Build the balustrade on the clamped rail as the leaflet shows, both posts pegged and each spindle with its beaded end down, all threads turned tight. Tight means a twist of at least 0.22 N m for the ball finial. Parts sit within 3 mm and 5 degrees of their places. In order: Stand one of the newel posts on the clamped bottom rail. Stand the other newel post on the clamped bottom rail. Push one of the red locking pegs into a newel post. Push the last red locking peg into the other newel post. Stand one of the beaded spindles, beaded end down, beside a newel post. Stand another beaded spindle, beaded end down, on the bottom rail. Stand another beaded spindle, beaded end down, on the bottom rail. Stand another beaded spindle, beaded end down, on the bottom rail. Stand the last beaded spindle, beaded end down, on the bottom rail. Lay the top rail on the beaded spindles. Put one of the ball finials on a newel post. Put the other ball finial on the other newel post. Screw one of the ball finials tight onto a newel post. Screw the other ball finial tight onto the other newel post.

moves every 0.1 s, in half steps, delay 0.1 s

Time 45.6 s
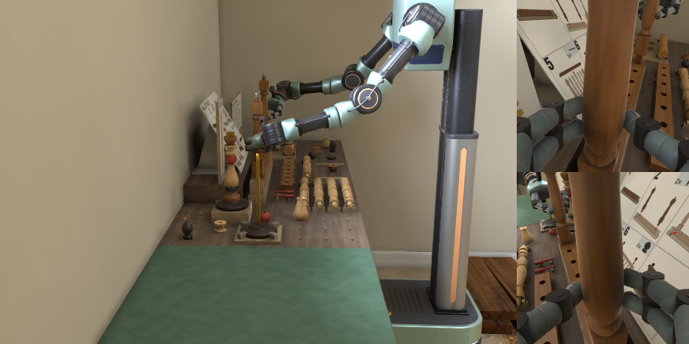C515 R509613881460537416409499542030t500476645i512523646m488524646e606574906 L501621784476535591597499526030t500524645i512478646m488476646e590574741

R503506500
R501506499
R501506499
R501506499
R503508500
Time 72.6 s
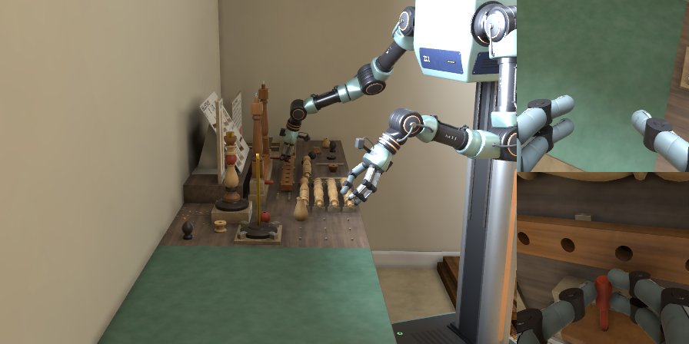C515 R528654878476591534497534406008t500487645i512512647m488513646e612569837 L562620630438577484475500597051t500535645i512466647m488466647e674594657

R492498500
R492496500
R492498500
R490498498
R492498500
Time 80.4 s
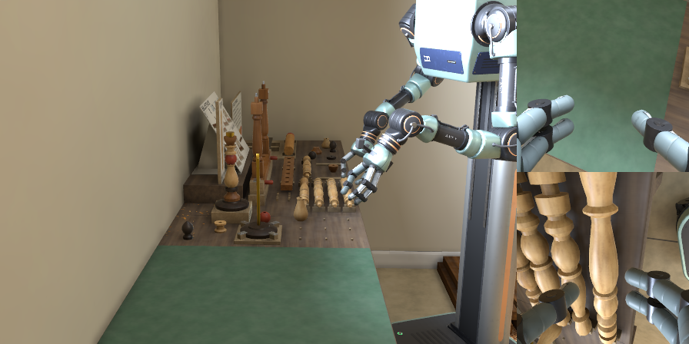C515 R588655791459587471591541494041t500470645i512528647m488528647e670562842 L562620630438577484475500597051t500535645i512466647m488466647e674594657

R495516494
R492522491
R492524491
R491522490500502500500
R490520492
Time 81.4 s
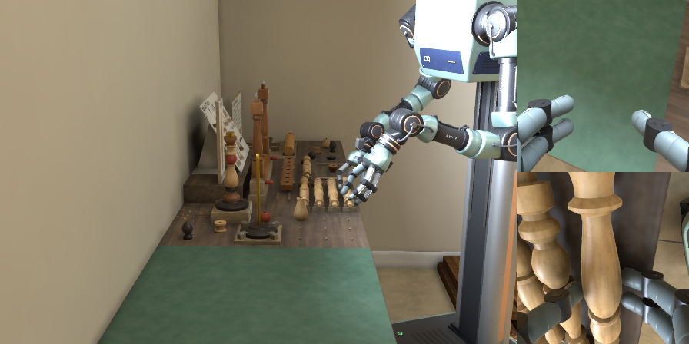C515 R584664788459587472591541493031t500475645i512523647m488524647e671573830 L562620630438577484475500597051t500535645i512466647m488466647e673594657

Rt500499500i500499499m500495500
Rt500502500i500496499m500498500
Rt500512496i500488496m500492497
Rt500523491i500482494m500486494
Rt500527488i500479492m500481492
Ri500479492m500482493
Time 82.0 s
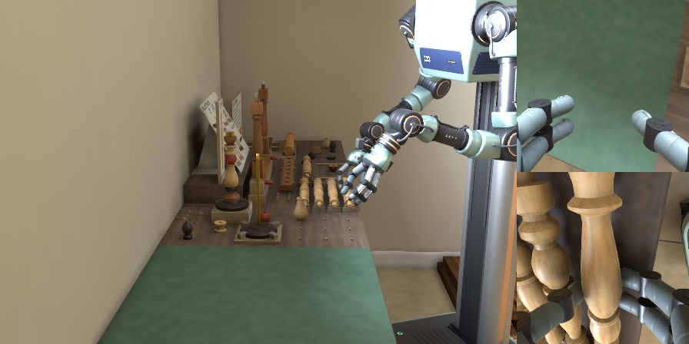C515 R584664788459587472591541493026t500477645i512521647m488520646e671573830 L562620630438577484475500597051t500535645i512466647m488466647e674594657

R501496499i500478492
R503490500
R501480501501500501500
R497464506504498502500
R491446514508494503500
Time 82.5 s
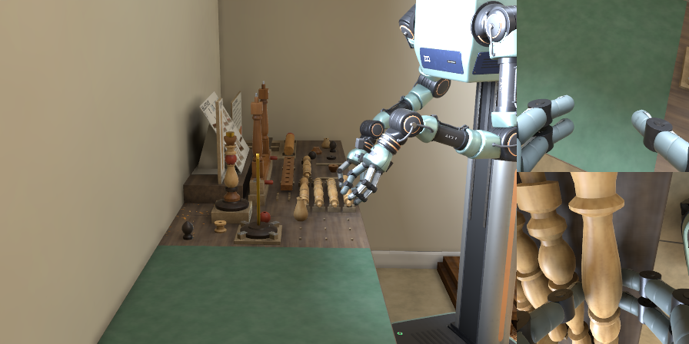C515 R584661788459587472591541494025t500478645i512521647m488520646e671572831 L562620630438577484475500597051t500535645i512466647m488466647e674594657

R482432525514490506500
R472424534521488511500
R463420539526486514500
R457420539529486514500
R454426536532488514500
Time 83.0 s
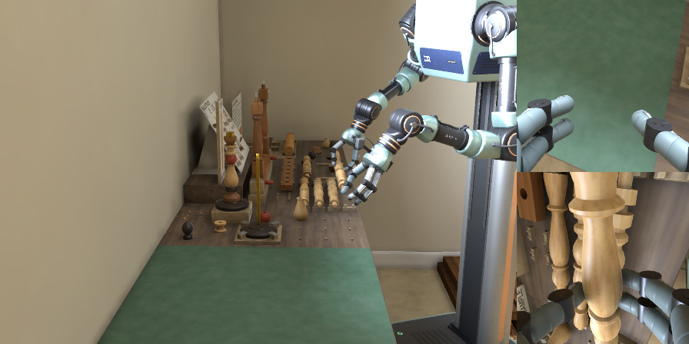C515 R576642797454587484587548511025t500478645i512521647m488520646e661558849 L562620630438577484475500597051t500535645i512466647m488466647e674594657

R452430536532490514500
R450434535532492514500
R450440535533492513500
R449442533535492514500
R447444534535492514500
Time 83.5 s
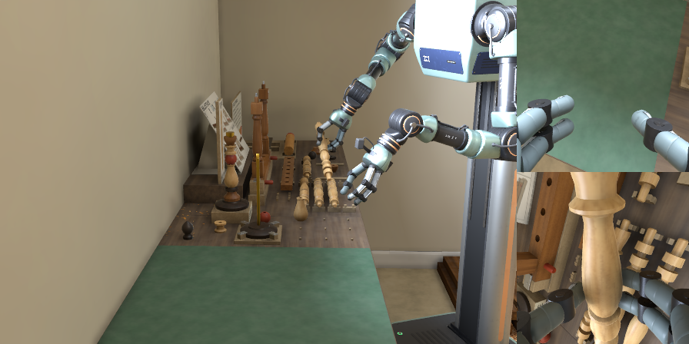C515 R562624807444583505579551535025t500478645i512521647m488520646e637540861 L562620630438577484475500597051t500535645i512466647m488466647e674594657

R446448536536492513500
R446454536535492511500
R446458539535492511500
R446462539535492511500
R446464541535492511500
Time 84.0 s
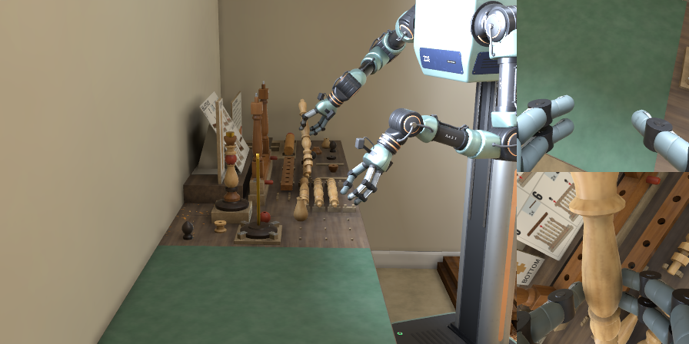C515 R546612818435571526570543557025t500478645i512521647m488520646e632541860 L562620630438577484475500597051t500535645i512466647m488466647e674594657

R443466544534490510500
R446472547534486510500
R444474551535484509500
R445478556532484509500
R446480560531482510500
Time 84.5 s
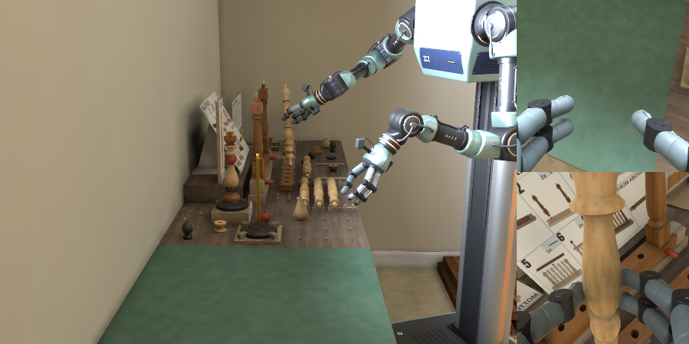C515 R530604832426555538559527576025t500478645i512521647m488520646e630546858 L562620630438577484475500597051t500535645i512466647m488466647e674594657

R449486566531480510500
R449490571529478508500
R453494573527476508500
R456496576522474509500
R463498572518474508500
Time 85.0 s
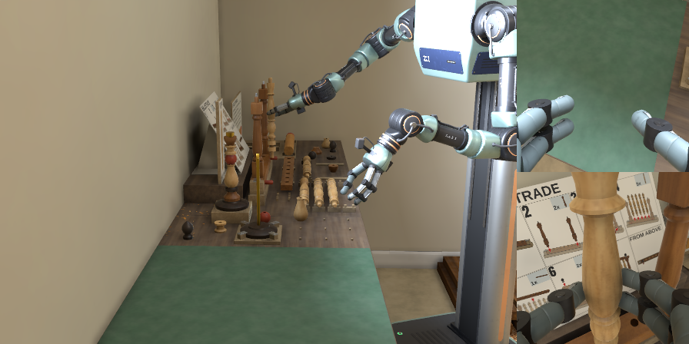C515 R515602851414539534540508591025t500478645i512521647m488520646e625536861 L562620630438577484475500597051t500535645i512466647m488466647e674594657

R472500564515478508500
R482500546510484505500
R493498525506490503500
R498496510
hold
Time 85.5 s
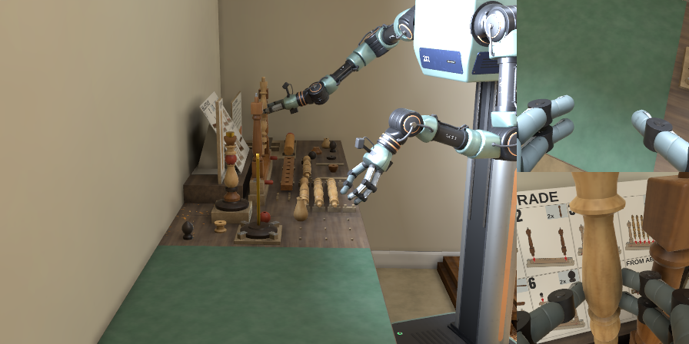C515 R508602864408532523525500597025t500478645i512521647m488520646e624534861 L562619630438577484475500597051t500535645i512466647m488466647e674594657

hold
hold
hold
R504496499
R506494497
hold
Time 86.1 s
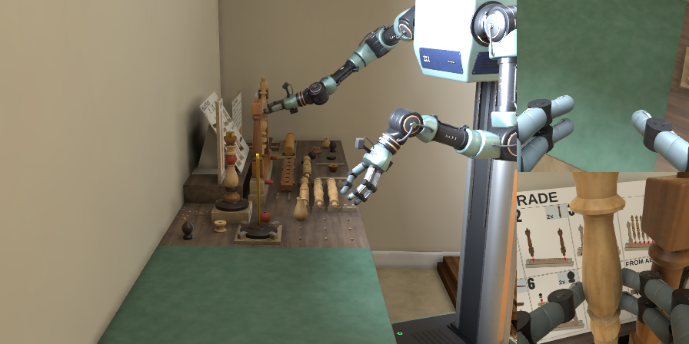C515 R508602864408532523525500597025t500478645i512521647m488520646e625535861 L562620630438577484475500597051t500535645i512466647m488466647e674594657

hold
hold
hold
R504500499
R507502499
R507504499
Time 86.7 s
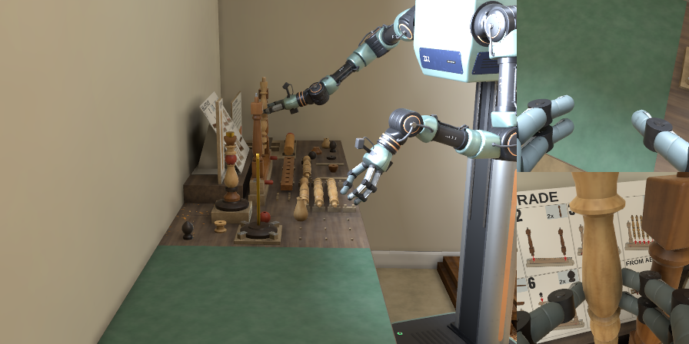C515 R509603864408532523525500597025t500478645i512521647m488519646e624535861 L562620630438577484475500597051t500535645i512466647m488466647e674594657

R507504499
R506504497
R506506497
R504508499
R501506499
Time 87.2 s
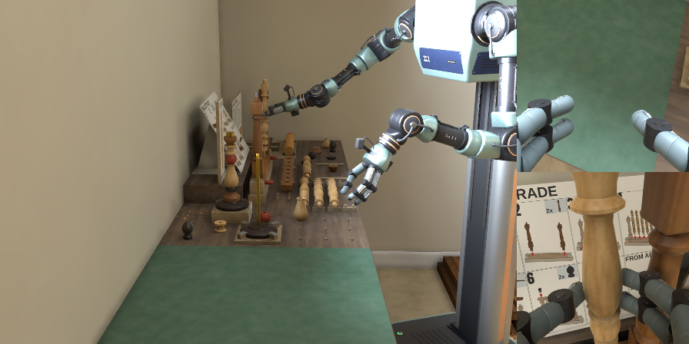C515 R510605863408532523525500597025t500478645i512521647m488519646e627539860 L562620630438577484475500597051t500535645i512466647m488466647e674594657

R501506499
R501506499501500499500
R500506497
R500506497
R501506499500500497500
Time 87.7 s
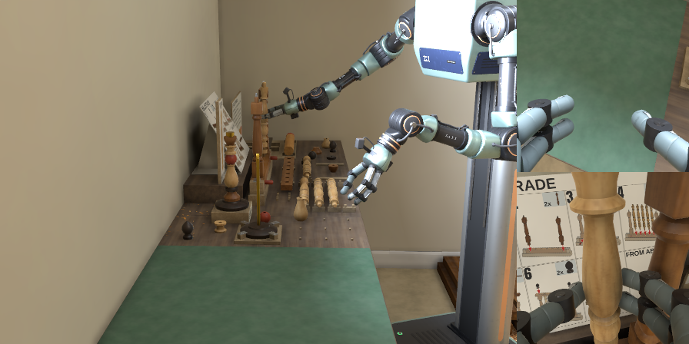C515 R509608863408532524525500597025t500478645i512521647m488519646e629544858 L562620630438577484475500597051t500535645i512466647m488466647e674594657

R501506499
R500506497
R500506497
R501506499
R500504500500498497500
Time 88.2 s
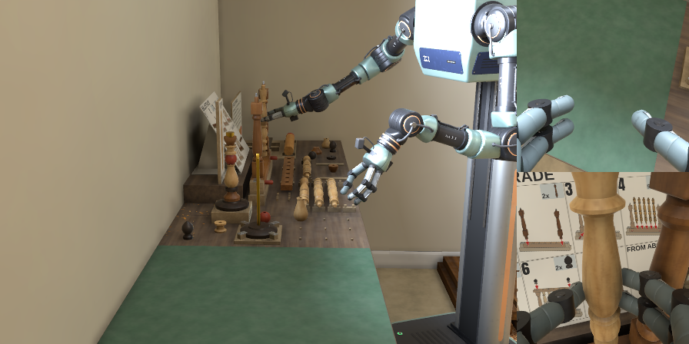C515 R508611863409534524525499597025t500478645i512521647m488519646e630549856 L562620630438577484475500597051t500535645i512466647m488466647e674594657

R501504499
R501502499
hold
hold
hold
